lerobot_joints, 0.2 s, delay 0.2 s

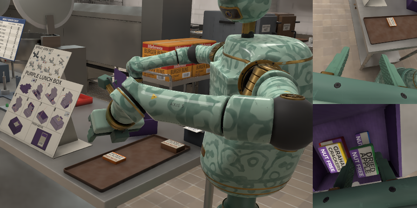R joints 55 82 -65 83 114 -91 7, 386 -572 985, 1 1 -100, 35 -94 -1, 41. L joints 113 82 -109 114 141 -56 -32, 443 273 1173, 33 -70 -63, -91 -42 -1, 60. Torso joints 416. Base. Camera 360 1103 1498, -4 -96 -28, -100 3 4
{"right_j1.pos": 54.9, "right_j2.pos": 82.1, "right_j3.pos": -64.6, "right_j4.pos": 83.3, "right_j5.pos": 113.8, "right_j6.pos": -90.5, "right_j7.pos": 6.7, "right_grip.pos": 37, "left_j1.pos": 113.0, "left_j2.pos": 81.9, "left_j3.pos": -109.3, "left_j4.pos": 114.5, "left_j5.pos": 141.0, "left_j6.pos": -56.2, "left_j7.pos": -31.6, "left_grip.pos": 55, "t1.pos": 416.4, "forward.pos": 0.0, "left.pos": 0.0, "turn_left.pos": 0.0}

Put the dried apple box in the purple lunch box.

{"right_j1.pos": 50.1, "right_j2.pos": 78.6, "right_j3.pos": -66.3, "right_j4.pos": 79.4, "right_j5.pos": 108.8, "right_j6.pos": -81.8, "right_j7.pos": 2.9, "right_grip.pos": 34, "left_j1.pos": 113.0, "left_j2.pos": 81.9, "left_j3.pos": -109.3, "left_j4.pos": 114.5, "left_j5.pos": 141.0, "left_j6.pos": -56.2, "left_j7.pos": -31.6, "left_grip.pos": 55, "t1.pos": 416.4, "forward.pos": 0.0, "left.pos": 0.0, "turn_left.pos": 0.0}
